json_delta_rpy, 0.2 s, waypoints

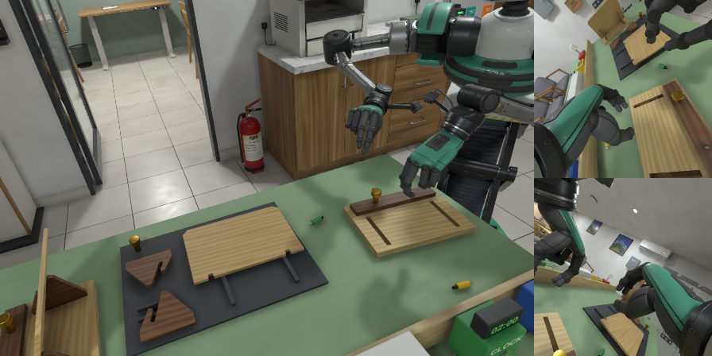R 614 -230 210, 78 6 -62, 62 5 78, 17, tips 15 31 124, 24 62 125, 7 63 125, -10 40 66, -21 39 59. L 644 -86 151, 0 -1 -100, -85 53 -1, 40, tips 15 -19 124, 24 -74 125, 6 -75 126, -10 -40 66, -22 -39 60. Base. Camera 1399 20 665, -68 -48 -55, -53 85 -8

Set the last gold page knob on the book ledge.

{"right": {"position": {"x": -0.3, "y": -0.2, "z": 0.0}, "thumb": {"thumb_x": 0.2, "thumb_y": 0.2, "thumb_z": -0.1}, "middle": {"middle_x": 0.2, "middle_y": -0.1, "middle_z": 0.0}, "ring": {"ring_x": -0.1, "ring_y": 0.1, "ring_z": -0.2}, "little": {"little_x": 0.4, "little_y": -0.1, "little_z": 0.4}}, "left": {"position": {"x": -0.3, "y": -0.1, "z": 0.1}, "thumb": {"thumb_x": 0.2, "thumb_y": 0.0, "thumb_z": 0.4}, "index": {"index_x": 0.0, "index_y": -0.5, "index_z": 0.8}, "middle": {"middle_x": 0.0, "middle_y": -0.2, "middle_z": 0.0}, "ring": {"ring_x": 0.0, "ring_y": 0.0, "ring_z": 0.1}, "little": {"little_x": 0.2, "little_y": 0.0, "little_z": 0.1}}, "base": {"forward": -27.1, "left": -32.5, "turn_left": 0.1}}
